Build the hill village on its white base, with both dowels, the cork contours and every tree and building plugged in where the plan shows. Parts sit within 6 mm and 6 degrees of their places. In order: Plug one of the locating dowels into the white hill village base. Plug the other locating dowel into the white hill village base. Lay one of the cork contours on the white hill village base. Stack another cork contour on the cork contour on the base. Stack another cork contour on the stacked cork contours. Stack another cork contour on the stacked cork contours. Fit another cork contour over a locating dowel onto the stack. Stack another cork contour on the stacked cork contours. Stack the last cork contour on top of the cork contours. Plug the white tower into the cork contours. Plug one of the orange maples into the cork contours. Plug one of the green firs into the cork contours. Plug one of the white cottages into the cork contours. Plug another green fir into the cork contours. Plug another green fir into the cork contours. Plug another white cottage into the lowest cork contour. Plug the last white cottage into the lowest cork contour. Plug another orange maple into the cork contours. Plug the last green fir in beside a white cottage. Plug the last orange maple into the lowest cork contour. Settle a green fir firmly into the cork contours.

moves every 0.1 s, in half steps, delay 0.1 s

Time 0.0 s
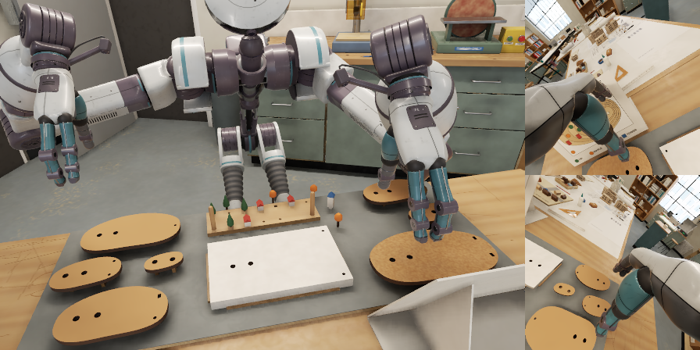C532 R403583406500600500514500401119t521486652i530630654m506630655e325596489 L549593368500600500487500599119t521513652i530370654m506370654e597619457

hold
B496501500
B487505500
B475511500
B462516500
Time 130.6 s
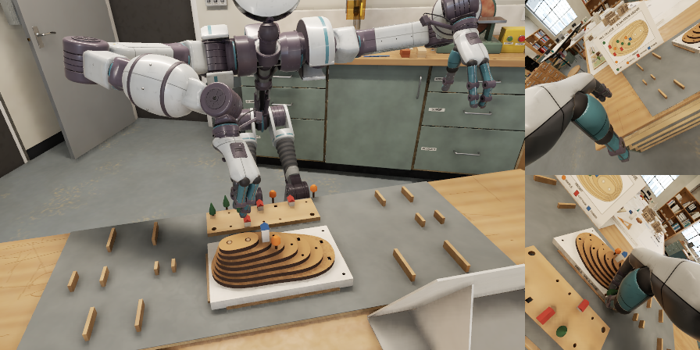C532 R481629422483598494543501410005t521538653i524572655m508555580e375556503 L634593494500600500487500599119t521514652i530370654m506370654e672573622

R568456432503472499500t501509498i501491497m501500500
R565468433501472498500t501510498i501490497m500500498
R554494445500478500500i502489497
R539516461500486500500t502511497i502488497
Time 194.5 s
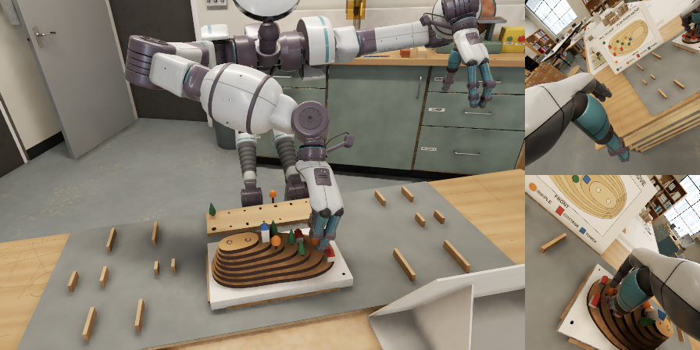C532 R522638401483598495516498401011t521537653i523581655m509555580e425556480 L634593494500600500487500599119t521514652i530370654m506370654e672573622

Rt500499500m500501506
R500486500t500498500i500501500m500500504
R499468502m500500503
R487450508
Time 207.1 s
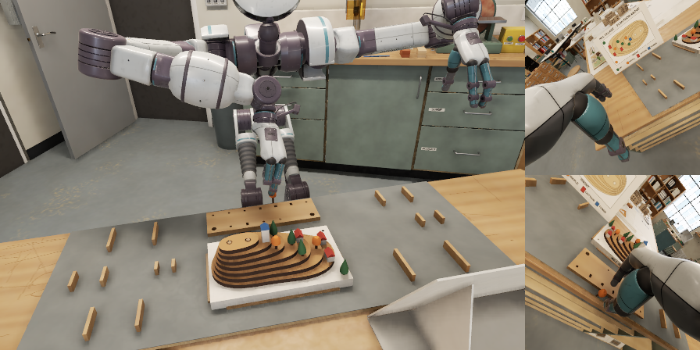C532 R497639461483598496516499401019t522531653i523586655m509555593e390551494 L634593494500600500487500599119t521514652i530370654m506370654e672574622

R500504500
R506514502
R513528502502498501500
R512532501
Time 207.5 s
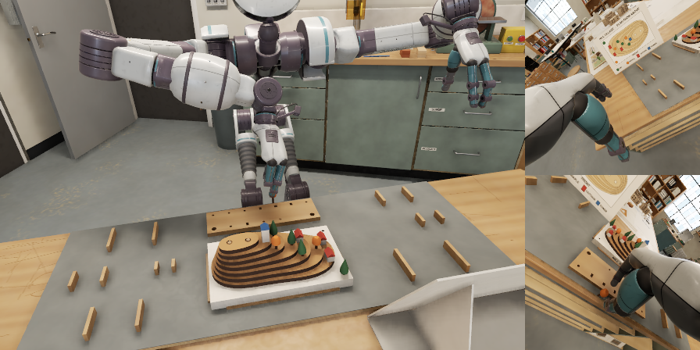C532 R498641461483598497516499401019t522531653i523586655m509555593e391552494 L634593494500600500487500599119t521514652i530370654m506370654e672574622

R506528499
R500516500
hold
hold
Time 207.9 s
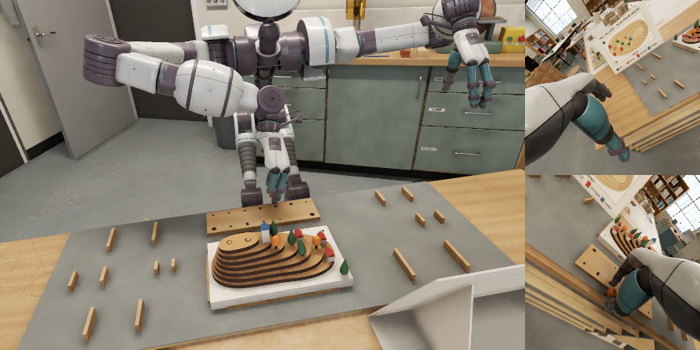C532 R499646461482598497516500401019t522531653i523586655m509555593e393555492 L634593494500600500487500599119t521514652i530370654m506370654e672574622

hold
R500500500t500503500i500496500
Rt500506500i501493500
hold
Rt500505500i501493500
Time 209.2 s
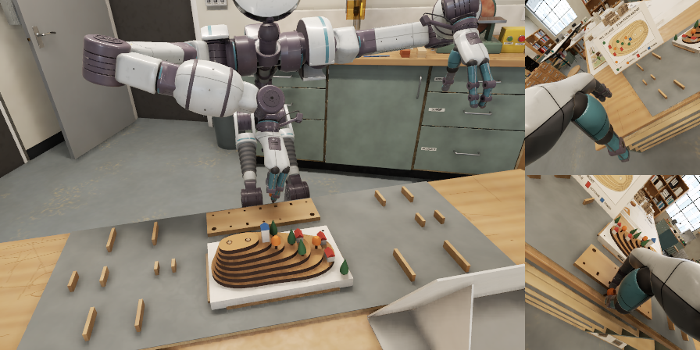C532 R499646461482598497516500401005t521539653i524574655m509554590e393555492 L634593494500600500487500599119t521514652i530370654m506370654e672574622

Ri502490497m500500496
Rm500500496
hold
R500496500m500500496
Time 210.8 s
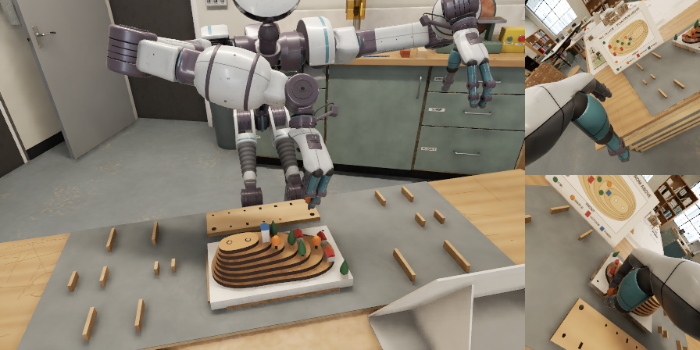C532 R523631429482598497526502403005t521539653i524574655m509555579e415550484 L634593494500600500487500599119t521514652i530370654m506370654e672574622

R524530468e525524488
R509532487e510522492
R499520497e499512497
Re494502501
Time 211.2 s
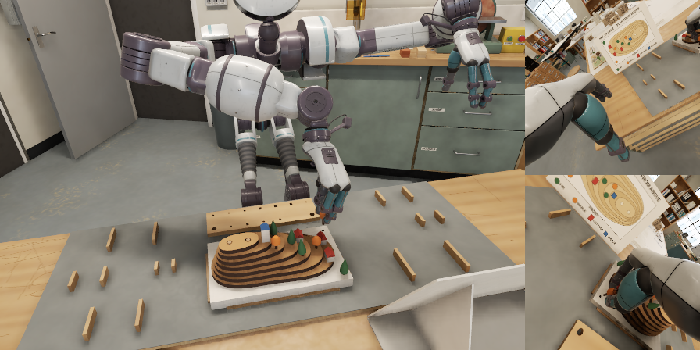C532 R529637421482598497528502404005t521539653i524574655m509555579e422554481 L635593494500600500487500599119t521514652i530370654m506370654e672573622

R499502502
hold
hold
R502504501497498501500
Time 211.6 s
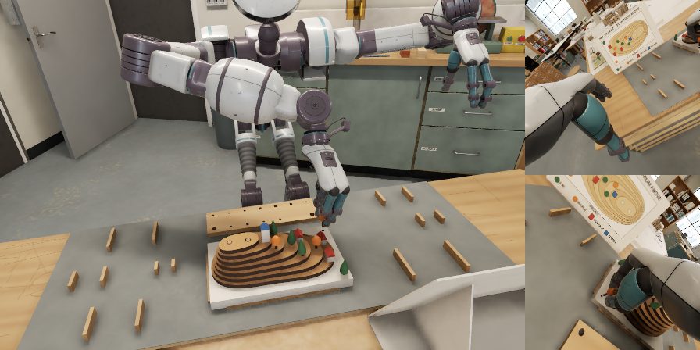C532 R529638421483598496528501404005t521539653i524574655m509555579e422554481 L635593494500600500487500599119t521514652i530370654m506370654e672574622

R501510503495498504500t502509497i501490497m500501500
R501514503
R502514501
R501514498
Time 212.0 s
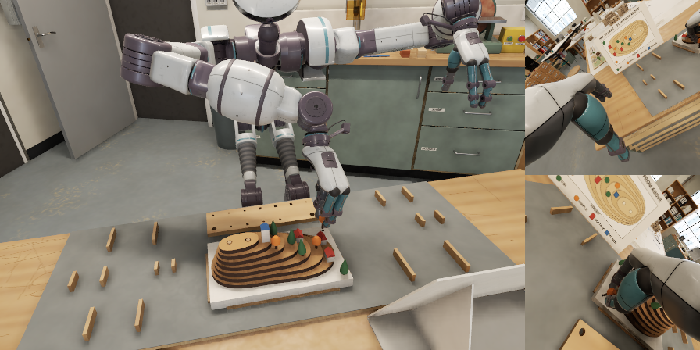C532 R529639421481598493529499404006t522539653i524574655m509556579e422555481 L634593494500600500487500599119t521514652i530370654m506370654e672574622

R500512500
hold
hold
R500500500
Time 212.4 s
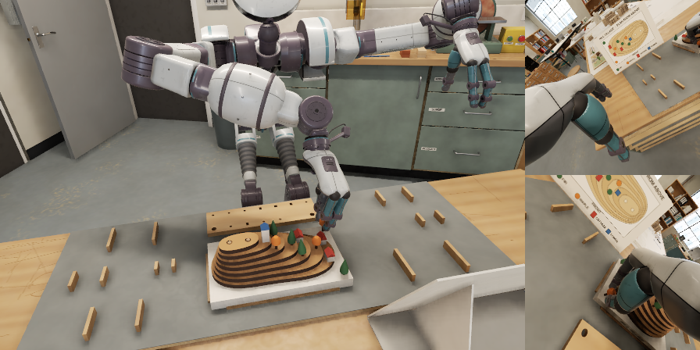C532 R529642421481598493529499404006t522539653i524574655m509556579e423556481 L634593494500600500487500599119t521514652i530370654m506370654e672574622

hold
Rt501507499i501493498
R500504500t500502499i500497499
R500508500t500499500i500501500
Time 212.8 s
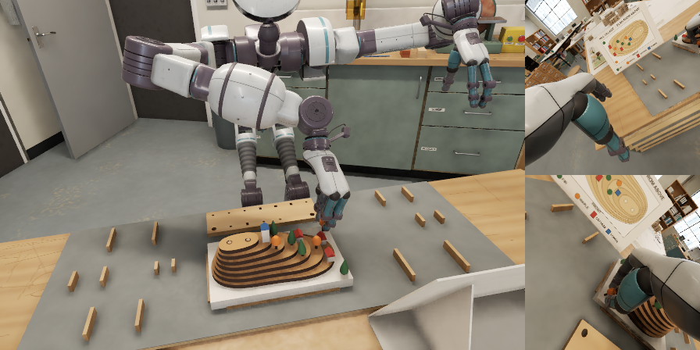C532 R529642421481598493529499404006t522539653i524574655m509556579e423556481 L634593494500600500487500599119t521514652i530370654m506370654e672574622

R500510500
R500508500i500501500
Rt500499500i500501500
Rt500497500i499503500
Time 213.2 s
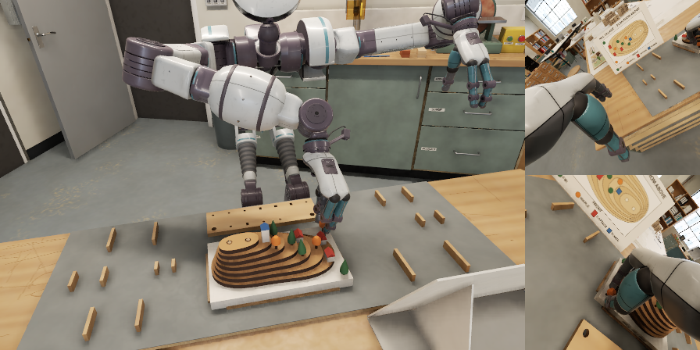C532 R529643421481598494529499404008t522538653i524576655m509556579e423557481 L634593494500600500487500599119t521514652i530370654m506370654e672574622

Rt500493500i499508499m500499503
Rt500495500i499506499m500499504
Rt500498500m500499509
R500494500t500499500i500502500
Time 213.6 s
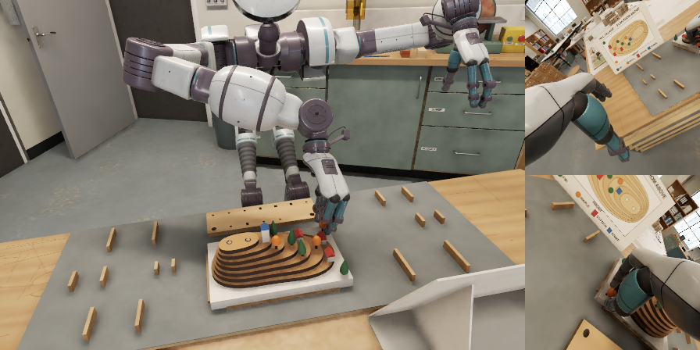C532 R529643421481598493529499404016t522532653i523582654m509555581e423557481 L634593494500600500487500599119t521514652i530370654m506370654e672574622

R500478500t500496500i500504500m500501505
R494458501t500497500m500500503
R477440501500504500500m499500503
R454432503500506500500
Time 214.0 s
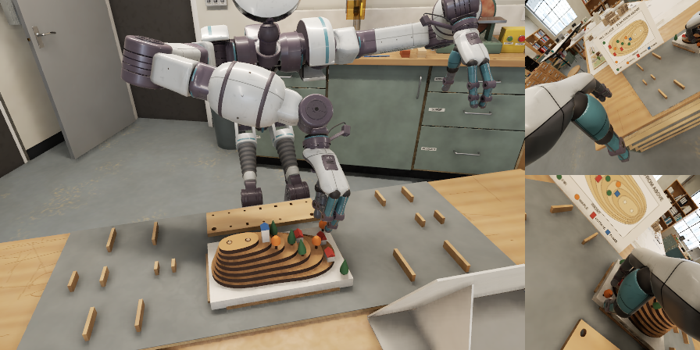C532 R529639421481598493529499404021t521530653i523586654m509555589e422555481 L635593494500600500487500599119t521514652i530370654m506370654e672574622

R426436505500510500500m500500502e436460527
R406448506501512498500i499500500m500500502
R399458506501512498500
R395466506503512499500
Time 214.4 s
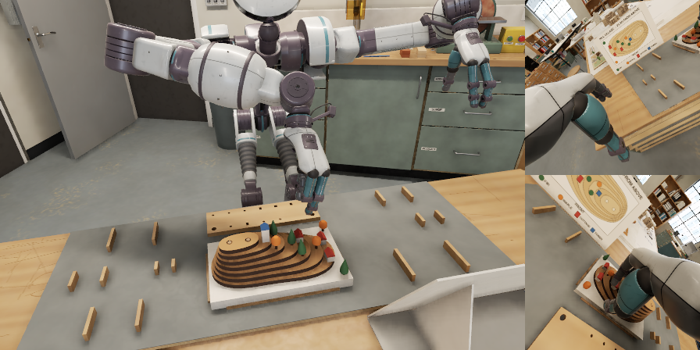C532 R515626422481598494523498403021t521529653i523587654m509555592e410548487 L635593494500600500487500599119t521514652i530370654m506370654e672573622

R395468506502514501500
R393470507502514501500e417490543
R392474509502514501500e420490547
R392474506503514499500e420494550
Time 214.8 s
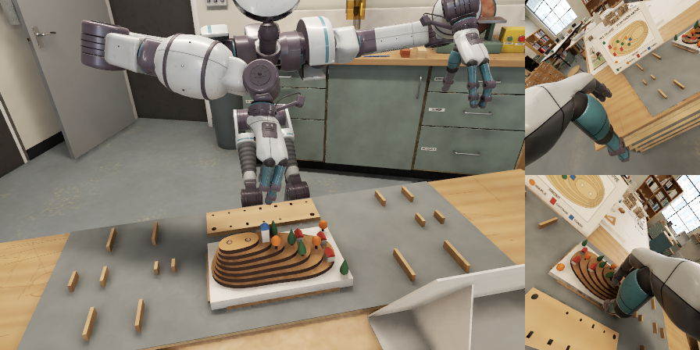C532 R493619424482598496514499401022t521529653i522587654m508555592e392546495 L634593494500600500487500599119t521514652i530370654m506370654e672573622

R395476506503514499500e426500549
R399480506502514501500
R413486506502512501500e440520539
R429488505500508500500e448536530
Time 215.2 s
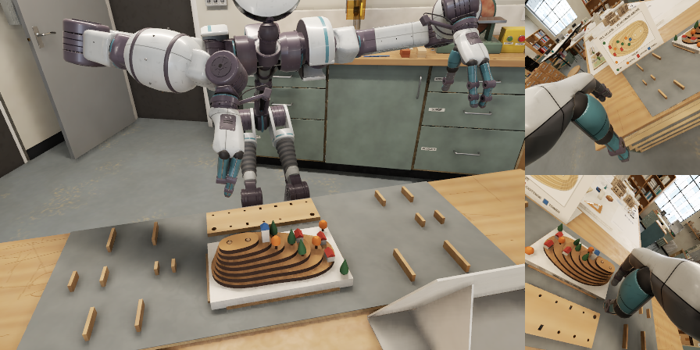C532 R471614426482598499504499400022t521529653i522587654m508555592e376546506 L634593494500600500487500599119t521514652i530370654m506370654e672573622

R447492503500506500500
R466494501502506501500
R486496500
hold
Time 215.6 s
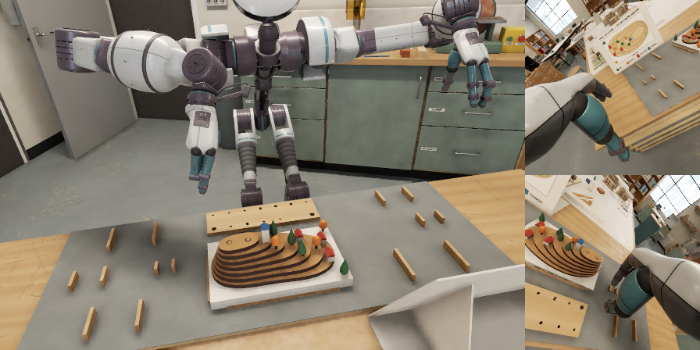C532 R459612427483598500499500400022t521529653i522587654m508555592e367551512 L634593494500600500487500599119t521514652i530370654m506370654e672573622

hold
R500500500
R502500497t500502500i500499500
R517500490500502500500t500504500i500496500
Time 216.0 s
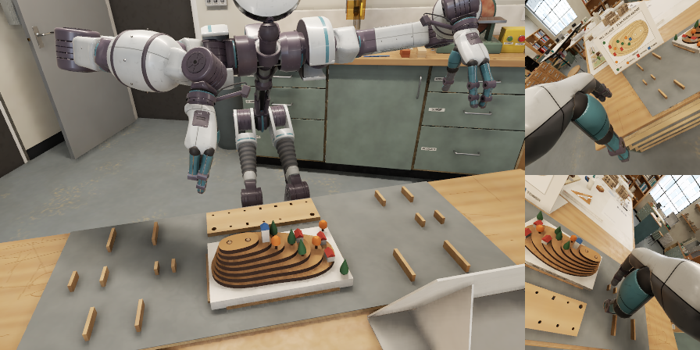C532 R458612427482598500498500400022t521529653i522587654m508555592e367551512 L635593494500600500487500599119t521514652i530370654m506370654e672574622

R536500479500506500500
R557500466500510500500t500499500i500499500
R572502455500514500500t500503500i500498500m500500499
R584504448500516500500t500501500i500499500m500500501
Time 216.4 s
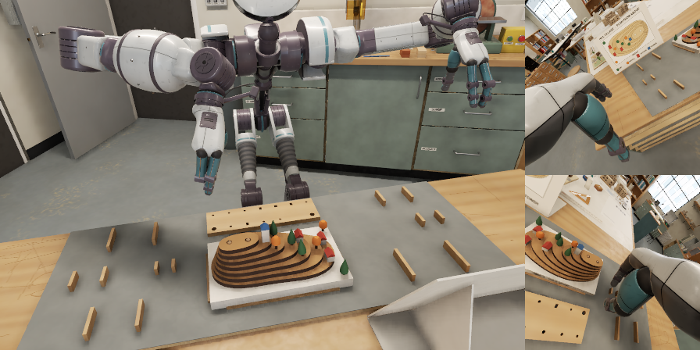C532 R465612423482598501494500400017t522532653i523584655m508555592e374550506 L634593494500600500487500599119t521514652i530370654m506370654e672574622

R589504444497516501500t500501500m500499500
R592506444497516501500t500499500i500501500m500500501e610488444
R590508445497518501500t500501500i500499500
R589510444497518501500t500504499i500495499m500500498
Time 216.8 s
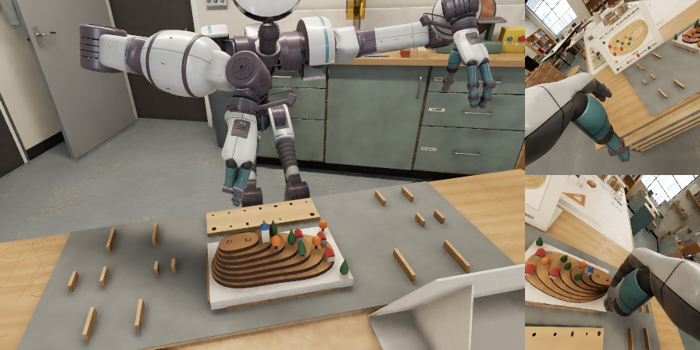C532 R483613411483598504482500402016t522533653i523584655m508554593e395548493 L634593494500600500487500599119t521514652i530370654m506370654e672574622

R589514444498516499500t500508498i501492498m500499496
R585522446498514499500t500508498i501492498
R576528452497514501500t500496501i500504501m500500502
R559538463497512501500i499506502
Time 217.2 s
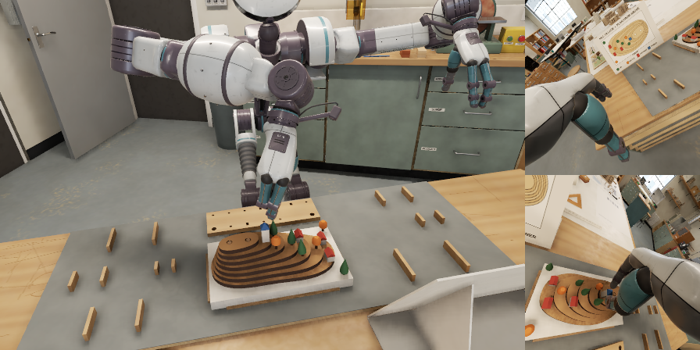C532 R501616400484598506470501404005t522539651i524577653m509554589e419550483 L634593494500600500487500599119t521514652i530370654m506370654e672574622

R540540474497508501500t500494502
R519538486
R503528495
R498516499
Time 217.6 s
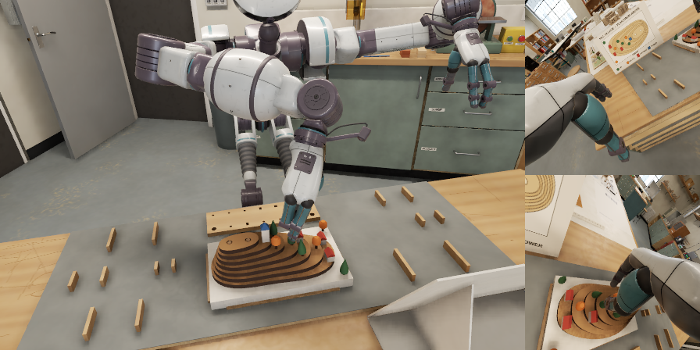C532 R510624394483598507464500407015t522533653i523583655m509554593e432555479 L635593494500600500487500599119t521514652i530370654m506370654e672574622

hold
R502500501
hold
hold
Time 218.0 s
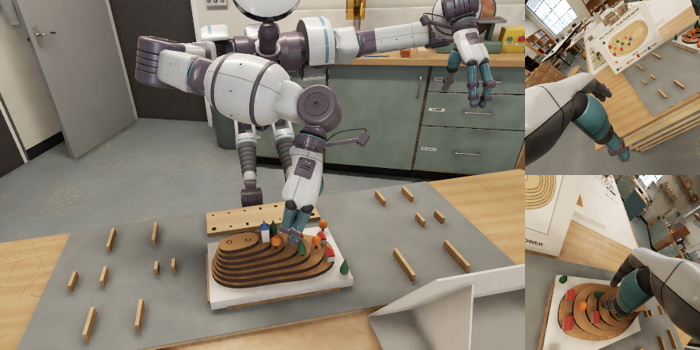C532 R510626394484598506465500406015t522533653i523583655m509554593e432556479 L634593494500600500487500599119t521514652i530370654m506370654e672574622

R507514497
R512530496
R514544497
R508544496
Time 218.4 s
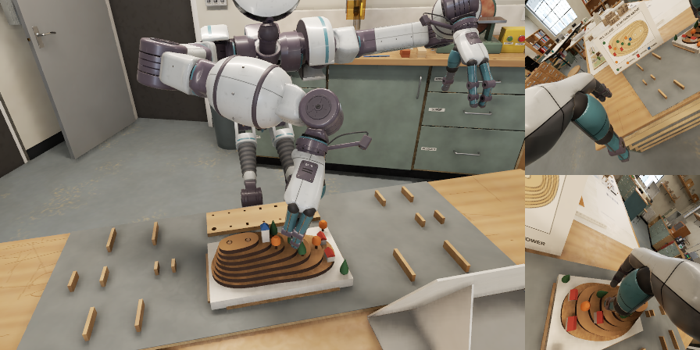C532 R512629393484598506465500406015t522533653i523583655m509554593e433557479 L634593494500600500487500599119t521514652i530370654m506370654e672574622

R504538498
R500526500
R500514500
hold
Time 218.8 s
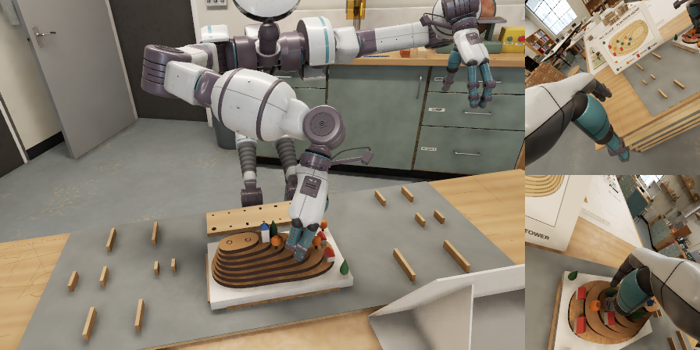C532 R513637393484598506465500406015t522533653i523583655m509554593e435561478 L634593494500600500487500599119t521514652i530370654m506370654e672574622

hold
hold
Rt500505500i500496500
Rt500506500i501495500
Rt500506500i501494500
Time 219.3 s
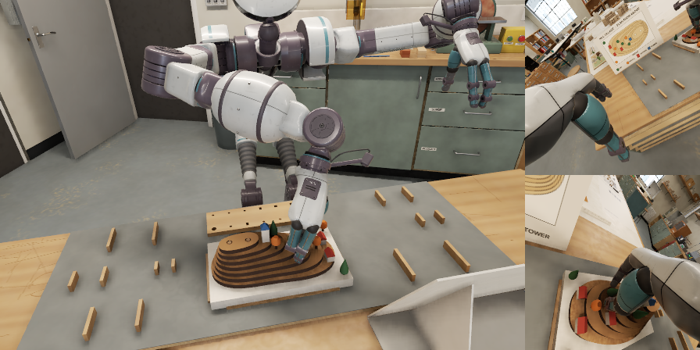C532 R513637393484598506465500406014t522534654i523582655m509554593e435562478 L634593494500600500487500599119t521514652i530370654m506370654e672574622

Rt500505500i501495500
Rt499505500i500495500
Rt499505500i500495500
Rt500503499i500497499
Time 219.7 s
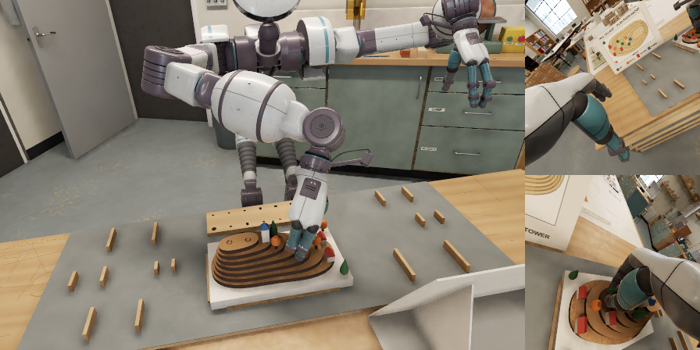C532 R513637393484598506465500406004t521541654i524576655m509554593e435562478 L634593494500600500487500599119t521514652i530370654m506370654e672574622

Rt501506498i501493498m500500497
Rt502509497i502491497m500499496
hold
Rt501510497i501489497m500500496
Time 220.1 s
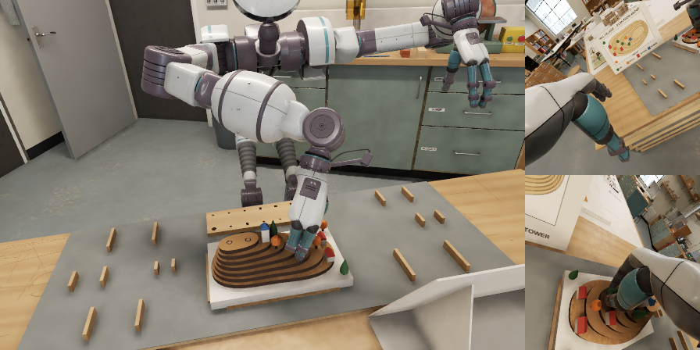C532 R513637393484598506465500406003t521542653i524575655m509554590e435562478 L634593494500600500487500599119t521514652i530370654m506370654e672574622

Rm500500496
Rm500500496
Rm500500496
hold
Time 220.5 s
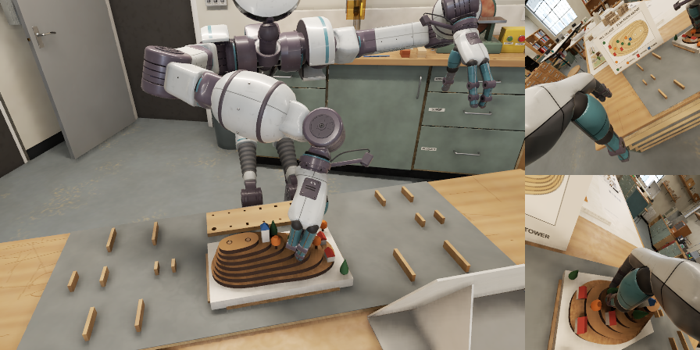C532 R513637393484598506465500406002t521542653i524575655m509554586e435562478 L634593494500600500487500599119t521514652i530370654m506370654e672574622

R500498500503500502500i502490497m500500496
R503498499504500508500
R506496499507500512500m500501497
R507496497507500512500
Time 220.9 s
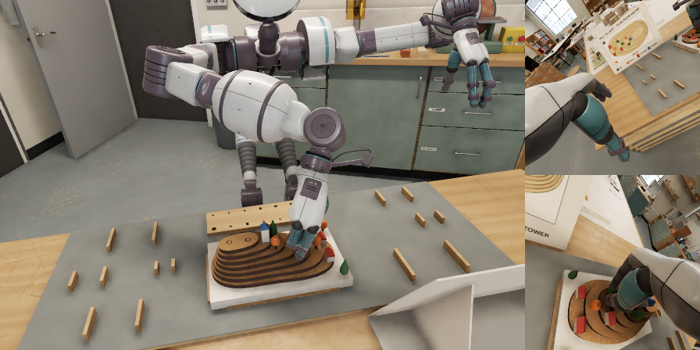C532 R513637393481598508465501406002t521542653i524575655m509554581e437562478 L634593494500600500487500599119t521514652i530370654m506370654e672574622

R504496498505500511500
R503498499m500501499
R500498500
hold
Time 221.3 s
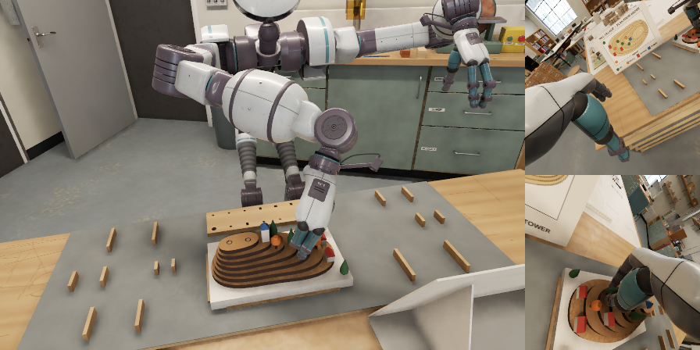C532 R514637393475596511465502406003t521542653i524575655m509555579e442561477 L635593494500600500487500599119t521514652i530370654m506370654e672574622

hold
R499500502494500498500
R499500504491500496500
R498500503492500497500
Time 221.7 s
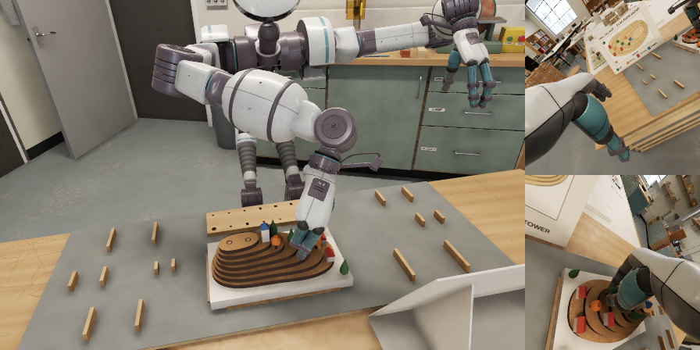C532 R513636393475596510465500406003t521542653i524575655m509556579e441561477 L635593494500600500487500599119t521514652i530370654m506370654e672574622

R499502502494500498500
R500504500
hold
hold
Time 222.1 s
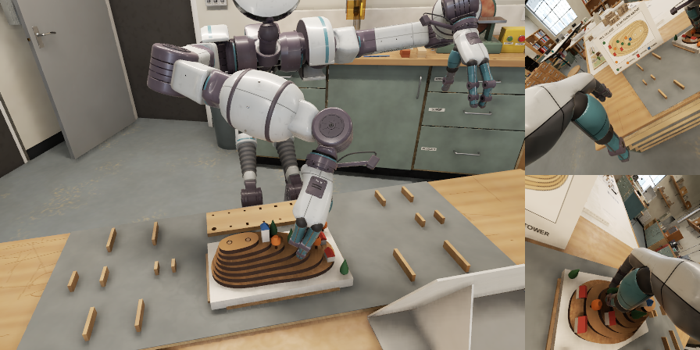C532 R513637393477597505465496407003t521542653i524575655m509556579e439561478 L634593494500600500487500599119t521514652i530370654m506370654e672574622

hold
Rt501505499i500495499
Rt499500500i500499500
Rt500499500i500501500
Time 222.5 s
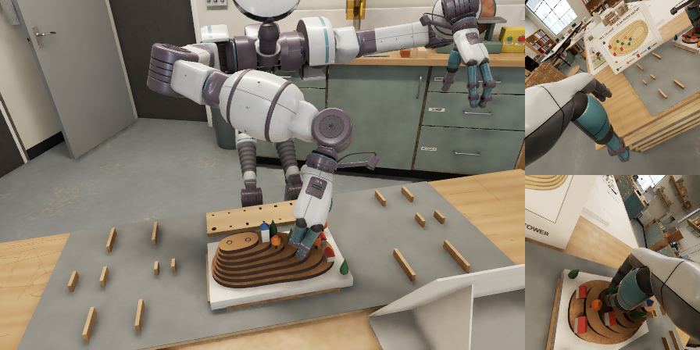C532 R513637393477597505465496407003t521542653i524575655m509556579e439561478 L634593494500600500487500599119t521514652i530370654m506370654e672574622

hold
Rt500499500i500501500
Ri500501500
Rt500495500i499505500m500500501
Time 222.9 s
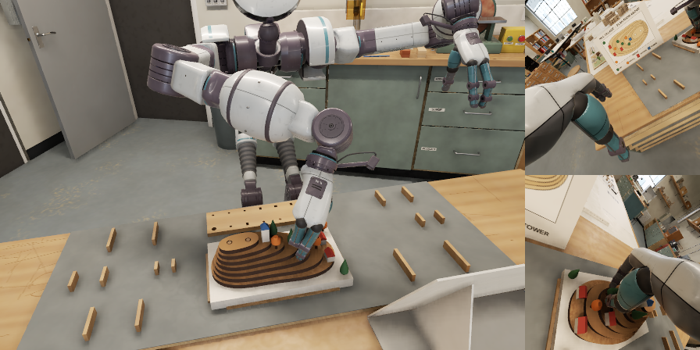C532 R513637393477597505465496407006t521540653i524577655m509556579e439561478 L634593494500600500487500599119t521514652i530370654m506370654e672574622

Rt500494499i499505499m500500502
Rt501496500m500499509
Rm500499506
Rm500499509
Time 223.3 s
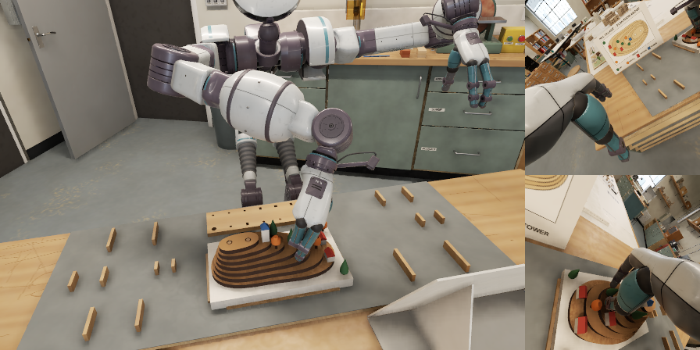C532 R513637393477597505465496407013t521535653i523581655m509555582e439561478 L634593494500600500487500599119t521514652i530370654m506370654e672574622

Rm500500507
hold
hold
R500494500
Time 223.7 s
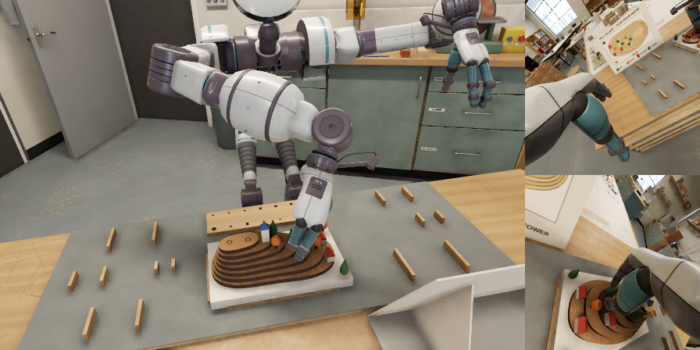C532 R513637393477597505465496407013t521535653i523582655m509554592e439561478 L634593494500600500487500599119t521514652i530370654m506370654e672574622

R500486500
R500474500
R500466500
R500450500e501470506
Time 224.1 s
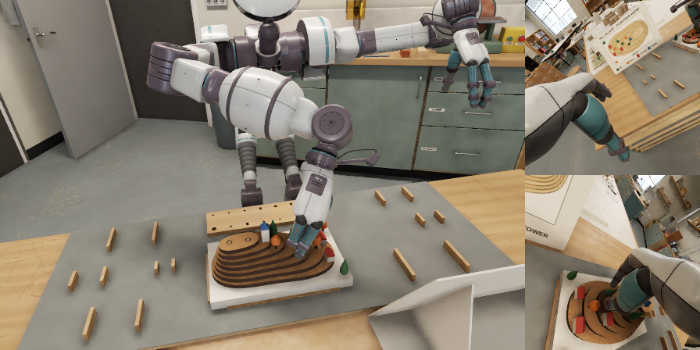C532 R513634393477597505465496407013t521535653i523582655m509554592e439559478 L634593494500600500487500599119t521514652i530370654m506370654e672574622

R495440504e492464509
R470434519500494500500e454456515
R442442536501490498500
R418454546502486497500
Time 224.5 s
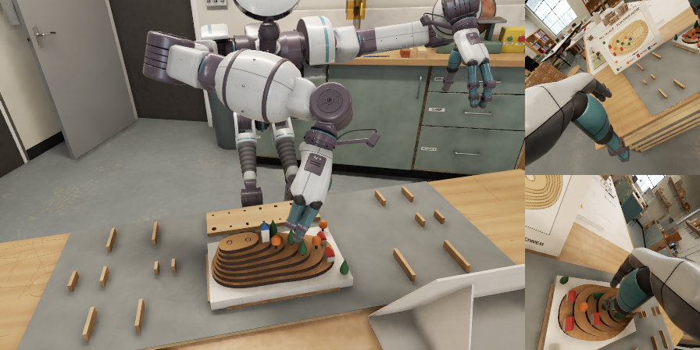C532 R511623394476597504466496406013t522535653i523582655m509554592e435552480 L635593494500600500487500599119t521514652i530370654m506370654e672573622

R408468553502484497500
R404480556502484497500
R406484557503484495500
R406488557503484495500
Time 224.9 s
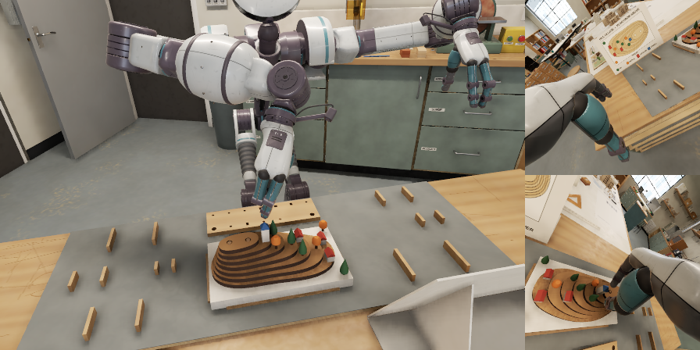C532 R493615405478598502477496403013t522535653i523582655m509554592e410547487 L634593494500600500487500599119t521514652i530370654m506370654e672573622

R404492556505484496500
R404494556504482498500e386504560
R408496553504484498500e391510564
R421496548502486497500e408510561
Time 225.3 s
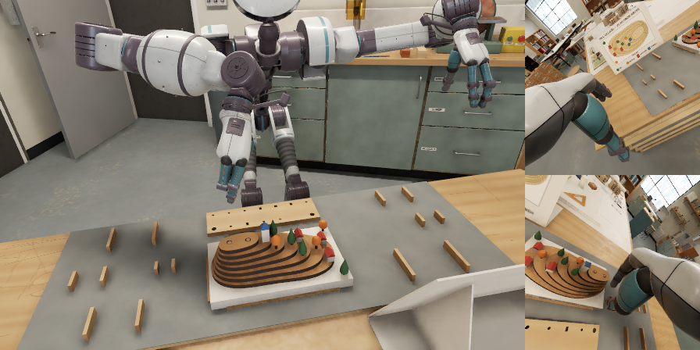C532 R474613417480598500489498401013t522535653i523582655m509554592e385547499 L634593494499600500487500599119t521514652i530370654m506370654e672573622

R434500540502488497500
R452500528504492498500
R466500518503496499500
R483502510
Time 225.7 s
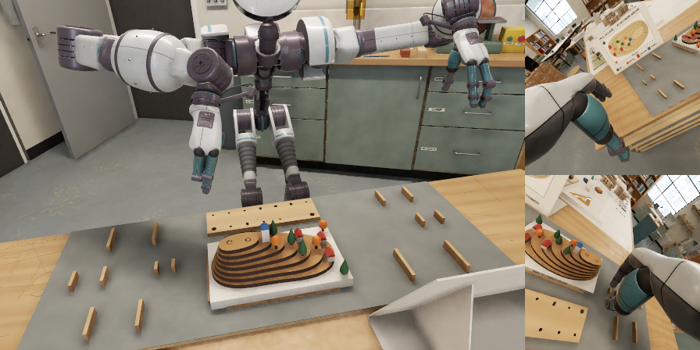C532 R460612426482598499497499400013t522535653i523582655m509554592e369550510 L634593494500600500487500599119t521514652i530370654m506370654e672573622

hold
hold
hold
R500500500500498500500
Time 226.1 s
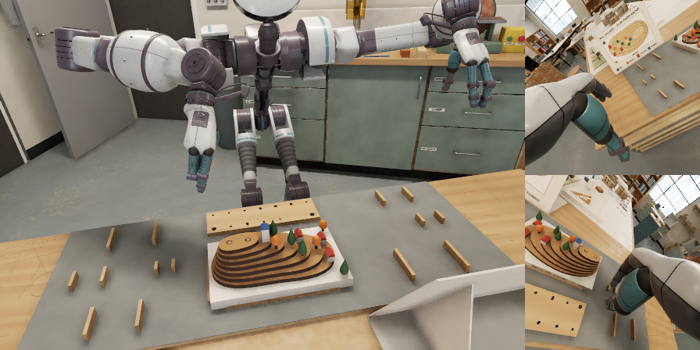C532 R458612427482598500498499400013t522535653i523582655m509554592e367551512 L634593494500600500487500599119t521514652i530370654m506370654e672573622

hold
hold
hold
hold
